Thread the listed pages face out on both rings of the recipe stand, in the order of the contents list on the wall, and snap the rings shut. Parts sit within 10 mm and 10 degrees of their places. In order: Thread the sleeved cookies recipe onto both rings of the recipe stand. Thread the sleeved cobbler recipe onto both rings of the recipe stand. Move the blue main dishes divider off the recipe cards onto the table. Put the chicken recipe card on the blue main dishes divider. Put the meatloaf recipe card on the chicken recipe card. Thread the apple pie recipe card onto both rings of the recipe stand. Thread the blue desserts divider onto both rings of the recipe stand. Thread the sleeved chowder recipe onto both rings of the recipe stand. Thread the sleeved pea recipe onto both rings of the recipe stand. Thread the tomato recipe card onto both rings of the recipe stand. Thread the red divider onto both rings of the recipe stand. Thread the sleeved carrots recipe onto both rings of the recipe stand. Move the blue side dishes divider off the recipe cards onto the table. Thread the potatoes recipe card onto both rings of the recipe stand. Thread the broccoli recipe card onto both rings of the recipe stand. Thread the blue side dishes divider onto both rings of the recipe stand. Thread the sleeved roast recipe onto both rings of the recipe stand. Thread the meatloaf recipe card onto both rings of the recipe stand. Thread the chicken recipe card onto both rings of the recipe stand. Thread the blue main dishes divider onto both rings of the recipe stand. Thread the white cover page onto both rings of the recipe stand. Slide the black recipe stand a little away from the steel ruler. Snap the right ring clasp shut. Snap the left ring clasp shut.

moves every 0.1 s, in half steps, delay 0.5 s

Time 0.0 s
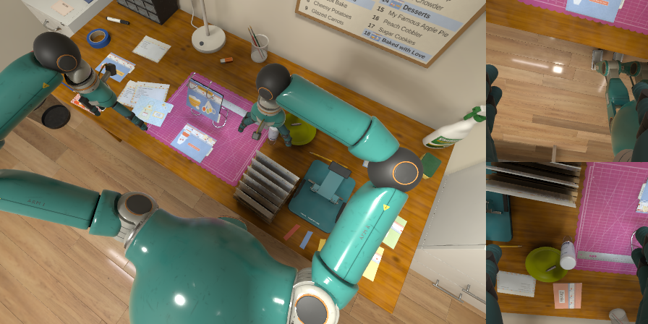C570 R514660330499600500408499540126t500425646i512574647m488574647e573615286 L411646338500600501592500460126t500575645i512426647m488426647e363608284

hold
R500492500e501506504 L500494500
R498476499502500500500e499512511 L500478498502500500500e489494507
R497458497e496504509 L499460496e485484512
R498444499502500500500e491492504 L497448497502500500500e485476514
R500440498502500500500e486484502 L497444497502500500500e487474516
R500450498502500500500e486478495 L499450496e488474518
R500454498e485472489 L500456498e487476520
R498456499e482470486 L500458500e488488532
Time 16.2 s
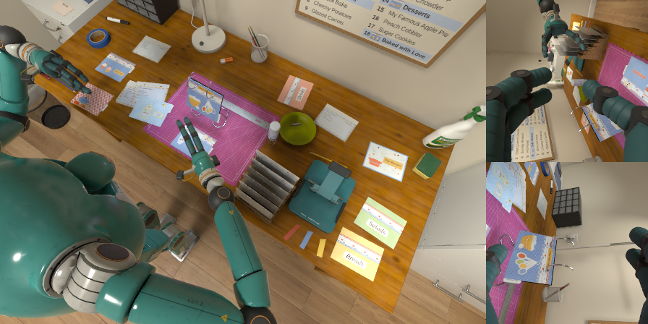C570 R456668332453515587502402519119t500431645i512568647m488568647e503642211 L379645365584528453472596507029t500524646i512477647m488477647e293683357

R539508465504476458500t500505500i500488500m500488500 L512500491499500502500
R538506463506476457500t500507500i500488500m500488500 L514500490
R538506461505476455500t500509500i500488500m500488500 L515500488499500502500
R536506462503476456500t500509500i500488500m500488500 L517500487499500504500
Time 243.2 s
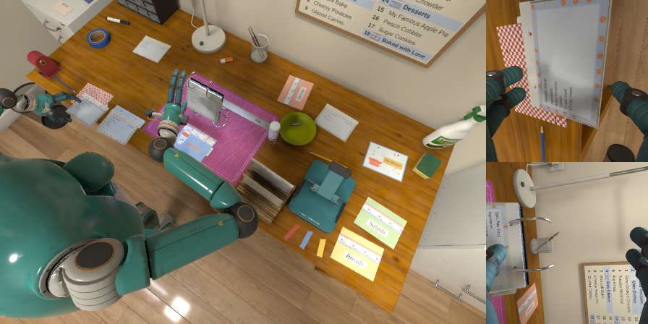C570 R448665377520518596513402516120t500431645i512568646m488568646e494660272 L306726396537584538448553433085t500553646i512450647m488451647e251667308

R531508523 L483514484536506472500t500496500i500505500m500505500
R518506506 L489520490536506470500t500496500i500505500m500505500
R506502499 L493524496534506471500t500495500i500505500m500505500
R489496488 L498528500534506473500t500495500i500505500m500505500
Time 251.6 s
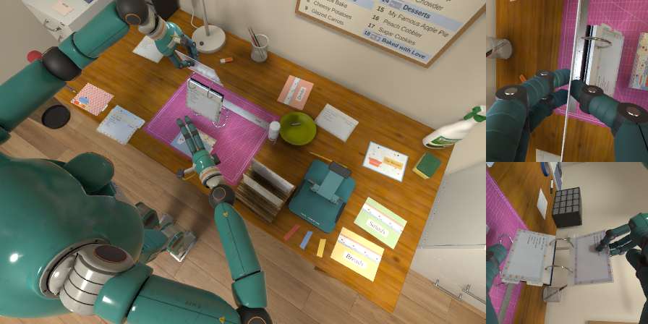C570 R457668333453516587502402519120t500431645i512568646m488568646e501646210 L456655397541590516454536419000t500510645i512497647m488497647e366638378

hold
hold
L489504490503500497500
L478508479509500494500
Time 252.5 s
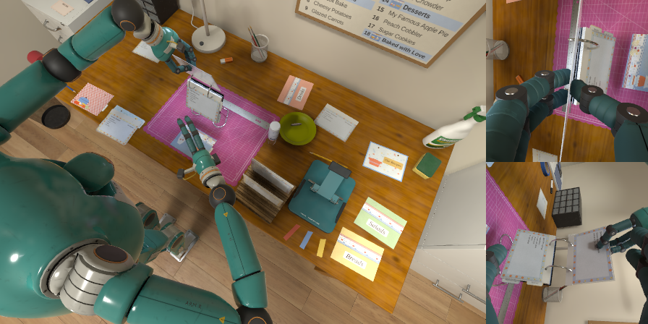C570 R457668333453516587502402519120t500431645i512568646m488568646e501646210 L453656392542589518454538420000t500510645i512498647m488497647e365640378

L496508493
L500500500
hold
L500502498501500498500t500489495i500509496m500509496
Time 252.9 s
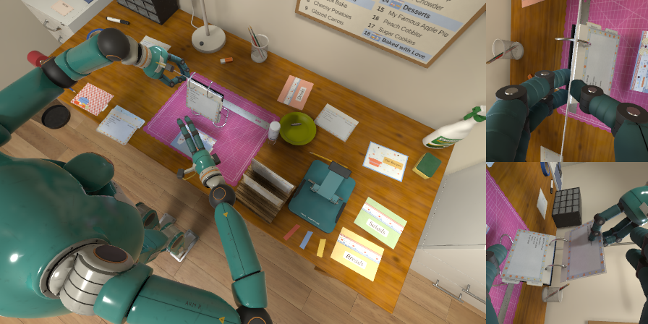C570 R457668333453516587502402519120t500431645i512568646m488568646e501646210 L448661385551580532459555427000t500510645i512498647m488497647e356649380

L494510493509500494500t500496499i500503499m500503499
L490522486516500490500t500501500i500499500m500499500
L487532481523500486500t500502500i500498500m500498500
L486536477530500480500t500503499i500497499m500497499e459542492
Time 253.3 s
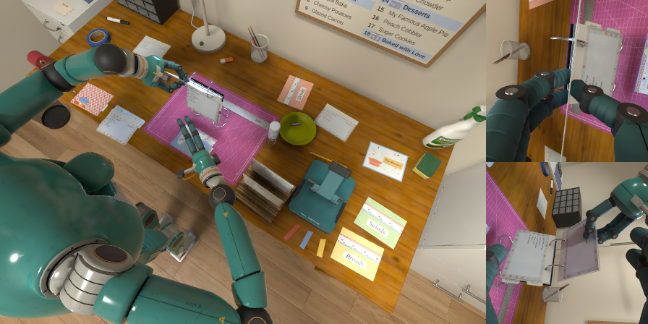C570 R457668333453516587502402519120t500431645i512568646m488568646e501646210 L447662383554577535461560430000t500510645i512498647m488497647e352653380

L484540477531500477500t500504500i500496500m500496500e456546489
L484542479531500477500t500512500i500485500m500485500e459550484
L487548483531500477500t500512500i500483500m500484500
L493548487533498477500t500508500m500487500
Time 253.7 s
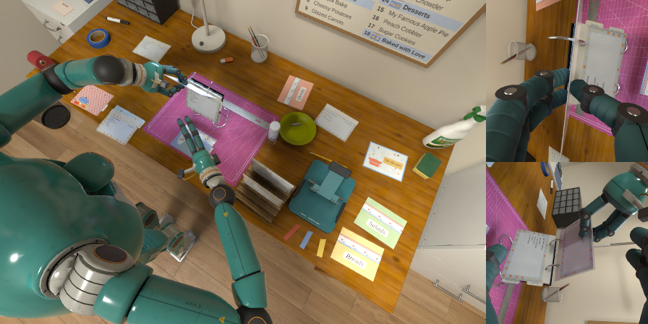C570 R457668333453516587502402519120t500431645i512568646m488568646e501646210 L446665382558570542465567435000t500512646i512496647m488495647e349656380

L497554495533498477500t500502500
L500560500534500479500e464552466
L502566508532500481500e471544466
L507570513531500484500e481542466
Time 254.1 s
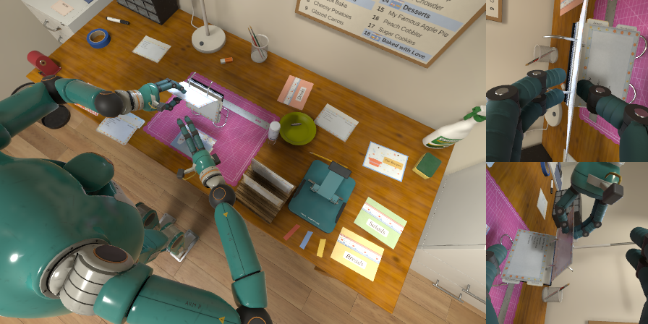C570 R457668333453516587502402519120t500431645i512568646m488568646e501646210 L443674377567548556477585453015t500520645i512488647m488487647e340666377

L510572514527500491500e490536470
L510570514524502496500e497528474
L508566514520502497500e502522477
L505562511515502496500e505520480
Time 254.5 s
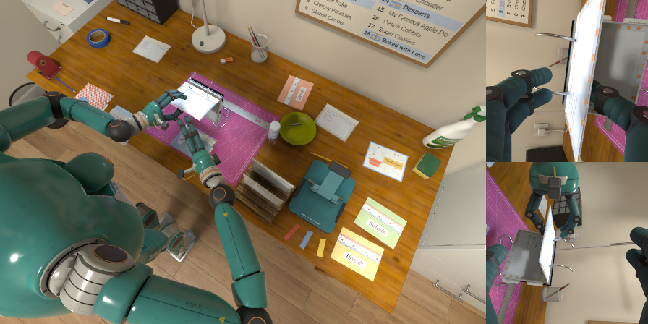C570 R457668333453516587502402519120t500431645i512568646m488568646e501646210 L442685377573522565492597475030t500524645i512477647m488477647e333679370

L496552501510500498500
L481542490
R500498500 L460520471
L443500457e452506492
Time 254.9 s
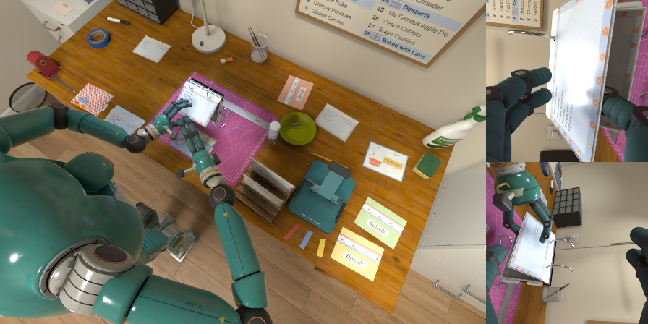C570 R457668333453516587502402519120t500431645i512568646m488568646e501646210 L444700379574505567498600494030t500524645i512477647m488477647e330686364

L448492460
L466494472
L484496486
hold
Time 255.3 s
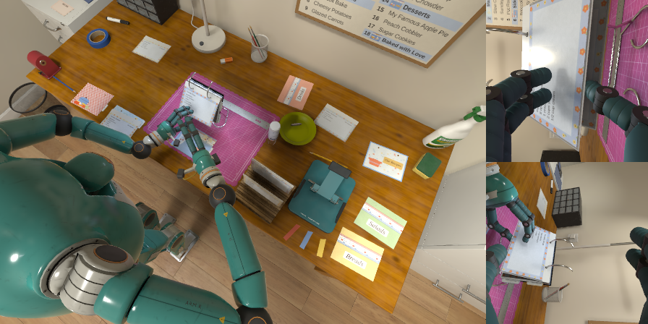C570 R457668333453516587502402519120t500431645i512568646m488568646e501646210 L442711379574500567500600500030t500524645i512477647m488477647e330691359

hold
hold
hold
L485500506495498503500t500504500i500496500m500496500
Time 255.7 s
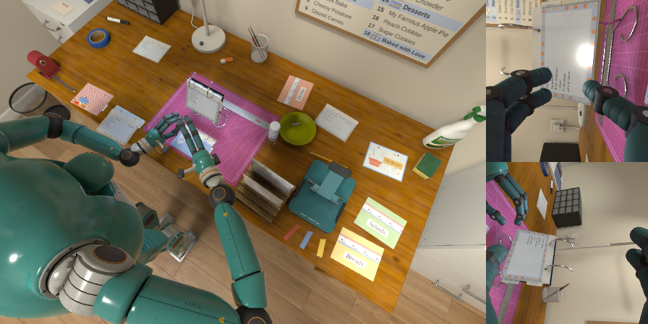C570 R457667333453516587502402519120t500431645i512568646m488568646e501646210 L432710371574500567500600500030t500524645i512477647m488477647e321692358

L466502511490496509500t500512500i500487500m500487500
L443502519484488517500t500520500i500480500m500480500e460484512
L426504525477476524500t500525500i500475500m500475500e462482512
L422504526474466527500t500526500i500473500m500473500e474490505
L426502525473462530500t500528500i500476500m500472499
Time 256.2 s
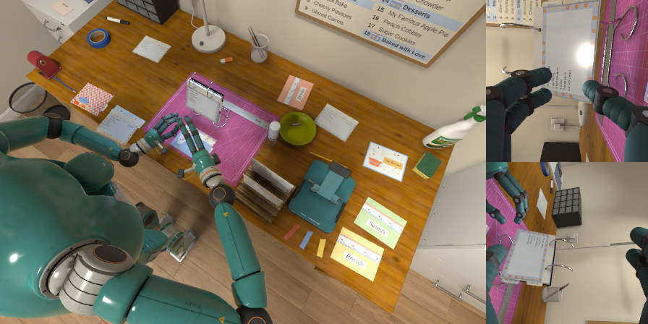C570 R457667333453516587502402519120t500431645i512568646m488568646e501646210 L432709371574500567500600500030t500524645i512477647m488477647e320692357

L432502526470460528500t500524499i500476499m500481500
L436502525470460526500t500514499m500486499
L437502527465462525500t500506499m500492499e514500505
L434502532461466525500t500502500e507492511
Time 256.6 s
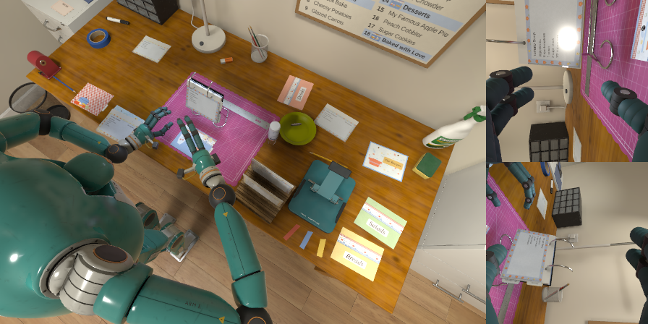C570 R457667333453516587502402519120t500431645i512568646m488568646e501646210 L418710376564520574487598485075t500547646i512455647m488454647e313689360

L427500537456472522500e487484516
L419502539454478520500e467476515
L408502544449488517500e442464515
L398502547446496514500e418452511
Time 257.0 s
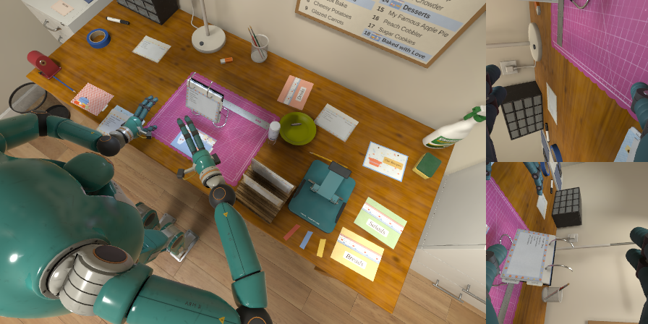C570 R457668333453516587502402519120t500431645i512568646m488568646e501646210 L403712381535548581476588459126t500574645i512427646m488429647e312689359

L386508548447506510500
L378506548452514506500
L373508545461518502500
L375506543469520500500
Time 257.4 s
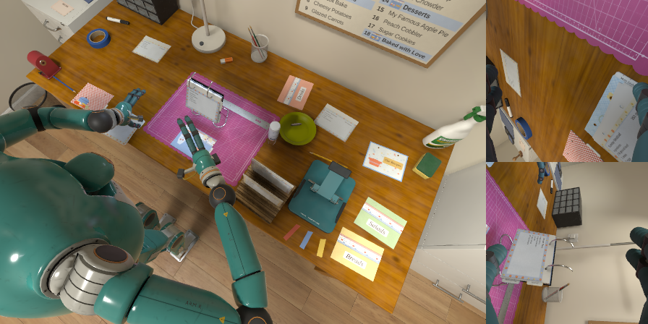C570 R457667333453516587502402519120t500431645i512568646m488568646e501646210 L386712389511576564474565428126t500575645i512426646m488426646e309686362

L372508539475520500500
L372510539480518503500
L376512538481514507500
L380516539480510511500
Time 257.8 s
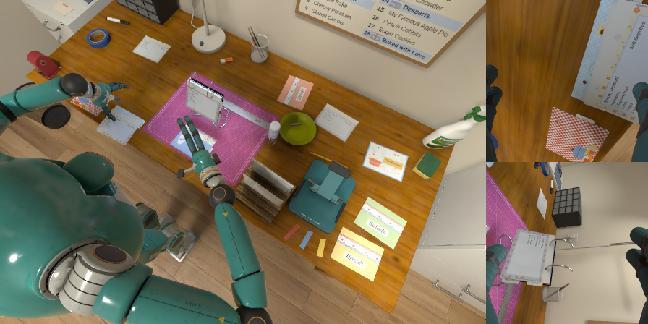C570 R457668333453516587502402519120t500431645i512568646m488568646e501646210 L361714399507594532465533412126t500575645i512426646m488426646e289674362

L403534533481504513500
L434550523483500513500
L466550513490498509500
L487538505
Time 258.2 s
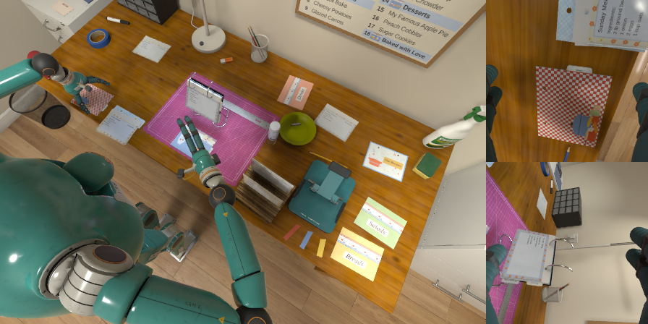C570 R457667333453516587502402519120t500431645i512568646m488568646e501646210 L334716408509599514453517413126t500575645i512426646m488426646e270660356

L498522500
L500506500500500502500
hold
hold
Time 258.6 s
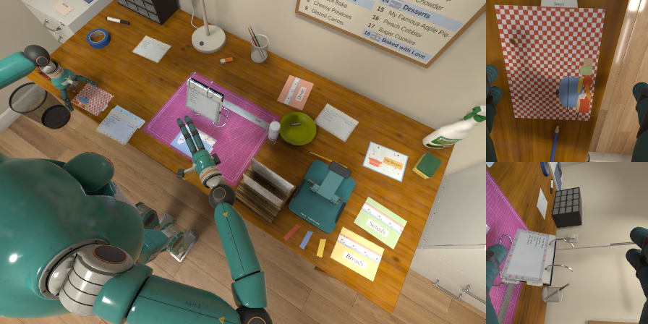C570 R457668333453516587502402519120t500431645i512568646m488568646e501646210 L315724414501600500450501413126t500575645i512426646m488426646e268656356

L500502500
L500516500
L502528500
L502530500
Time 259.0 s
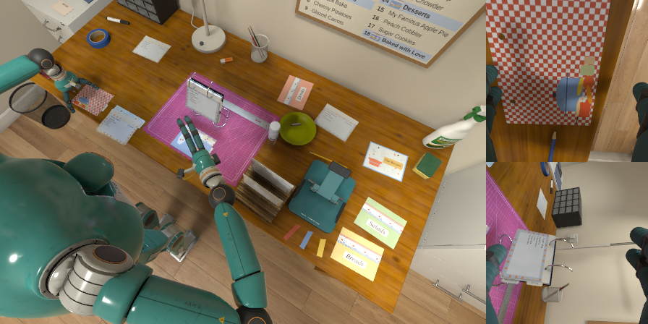C570 R457667333453516587502402519120t500431645i512568646m488568646e501646210 L314728414500600500450500413126t500575645i512426646m488426646e269658356

L500520502
L500504500
hold
hold
L498500499
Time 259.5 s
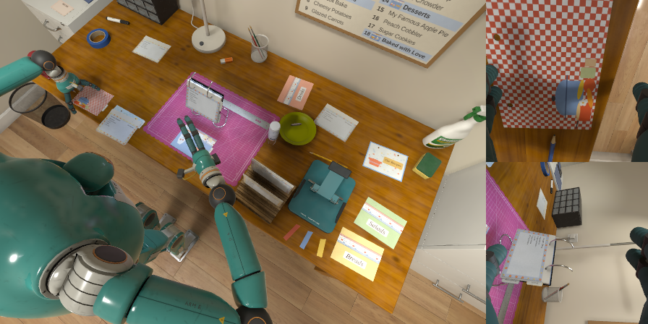C570 R457667333453516587502402519120t500431645i512568646m488568646e501646210 L314731414500600500450500413126t500575645i512426646m488426646e270660356

L493502487
L485502475
L484502471
L485502475
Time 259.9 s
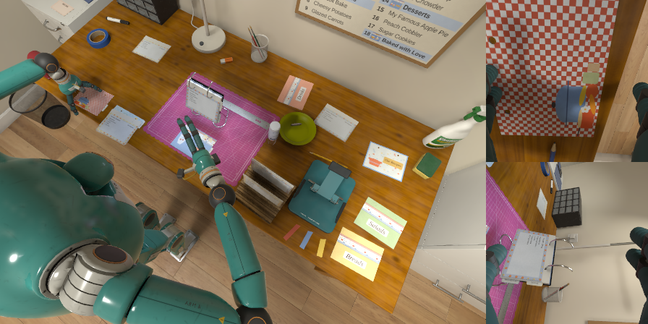C570 R457667333453516587502402519120t500431645i512568646m488568646e501646210 L315733414500600500450500413126t500575645i512426646m488426646e270661356

L488502476
L488502478
L489502480
L489502480
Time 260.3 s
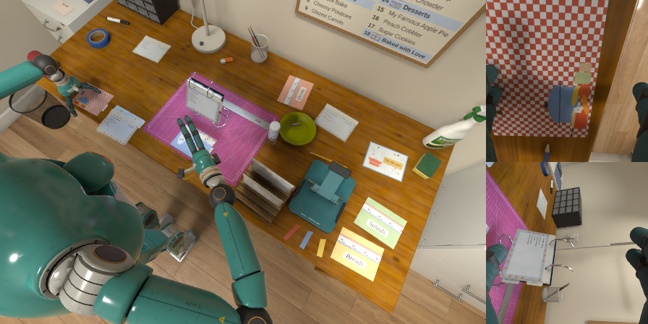C570 R457668333453516587502402519120t500431645i512568646m488568646e501646210 L313733412500600500450500413126t500575645i512426646m488426646e268660354

L489502482
L489502482
L493500487
L499496496
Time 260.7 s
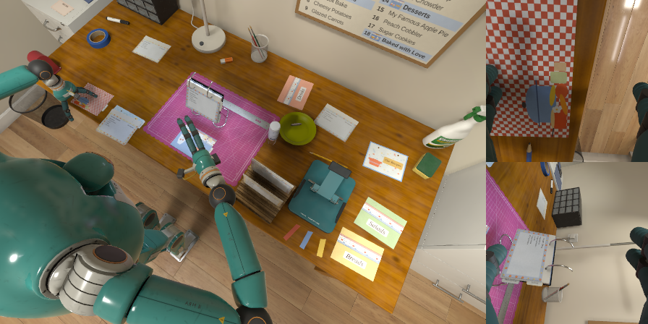C570 R457667333453516587502402519120t500431645i512568646m488568646e501646210 L310734406500600500450500413126t500575645i512426646m488426646e264658350

L500486500
L500478502
L500482500
hold
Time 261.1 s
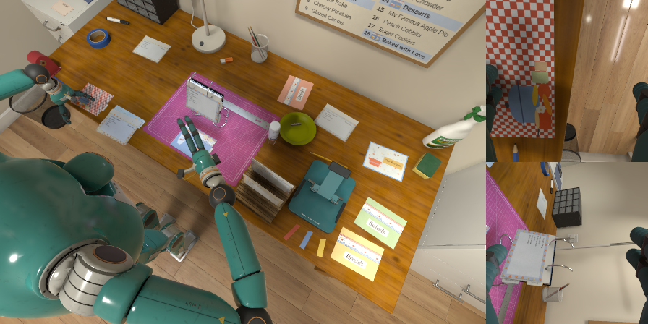C570 R457667333453516587502402519120t500431645i512568646m488568646e501646210 L308734402500600500450500413126t500575645i512426646m488426646e261656347

hold
hold
L503504503503500497500
L507512511511500493500
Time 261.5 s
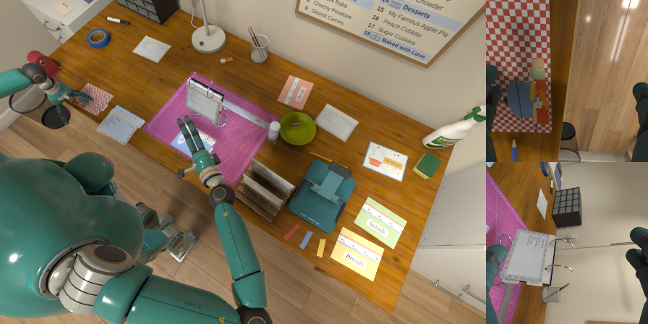C570 R457667333453516587502402519120t500431645i512568646m488568646e501646210 L307731402500600500450500413126t500575645i512426646m488426646e260654347

L511518518518500489500
L512522524523498486500
L512522524525498485500
L511520520522500488500
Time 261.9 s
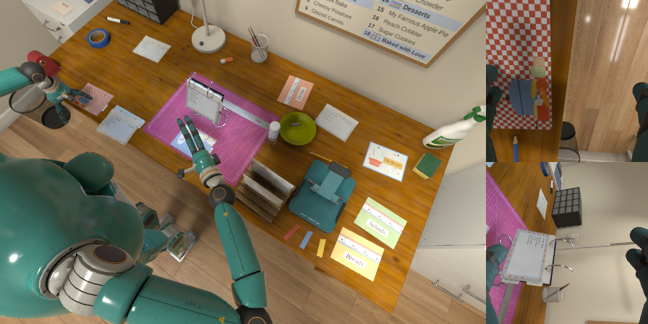C570 R457667333453516587502402519120t500431645i512568646m488568646e501646210 L308731402500600500450500413126t500575645i512426646m488426646e260654347

L510518514514500492500
L503516505
L500512500
L500510500
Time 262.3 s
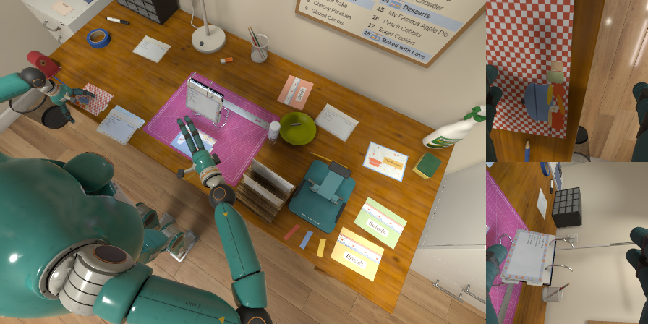C570 R457667333453516587502402519120t500431645i512568646m488568646e501646210 L310735406508599514452516414126t500575645i512426646m488426646e259657344

L500508500
L500506500
L497504495
L492502486
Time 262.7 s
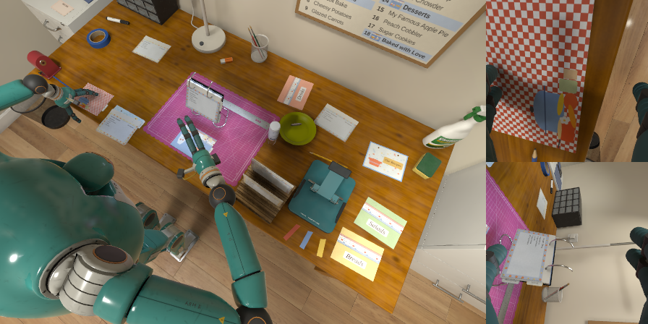C570 R457667333453516587502402519120t500431645i512568646m488568646e501646210 L312738409513597522453526416126t500575645i512426646m488426646e259661340

L488502476i500501501m500501501
L482502470m500502501
L481504466i500502501
L481502466i500503502m500504502
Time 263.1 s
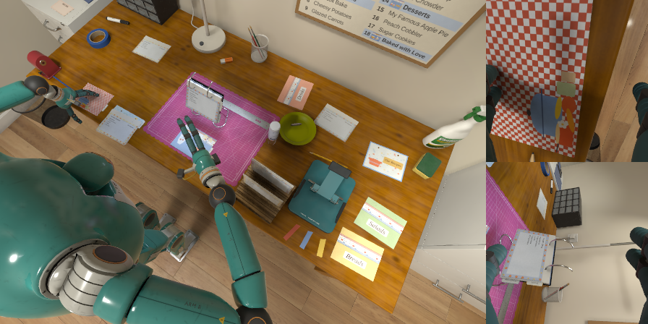C570 R457667333453516587502402519120t500431645i512568646m488568646e501646210 L312739409513596523453526416126t500575645i512425646m488425646e259662340

L483502467i500504502
L485504473m500504502
L491496482m500504502
L496484491i500505501m500505502
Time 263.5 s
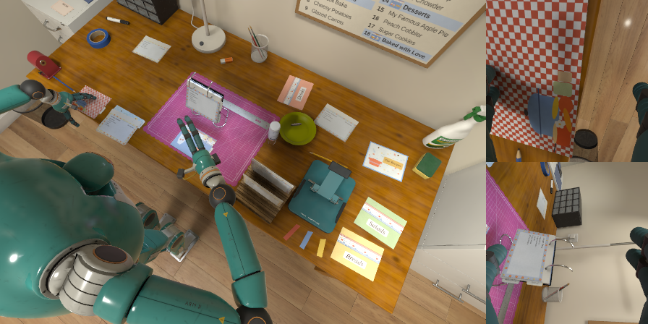C570 R457667333453516587502402519120t500431645i512568646m488568646e501646210 L309739404513596523453526416126t500575645i512424646m488424646e256660336

L498470499
L500460502i500500499m500501500
L500466502i500497499m500498499
L502482500
